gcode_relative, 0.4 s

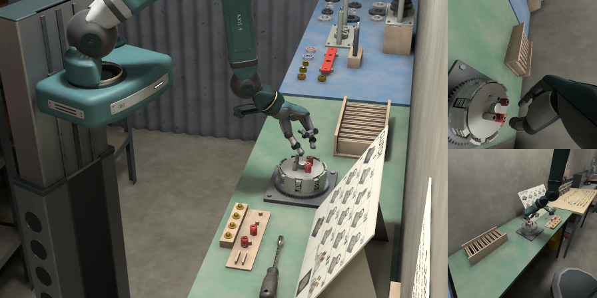R 452 314 127, 53 -12 -84, 25 97 1, 15, tips 15 25 124, 16 67 125, 6 44 74. Base. Camera 1182 -1097 1041, -50 71 -50, 83 56 -2

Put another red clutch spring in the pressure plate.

G91 G1 X0.6 Y-91.7 Z-22.4 A3.9 B8.1 C-18.2 S14.7
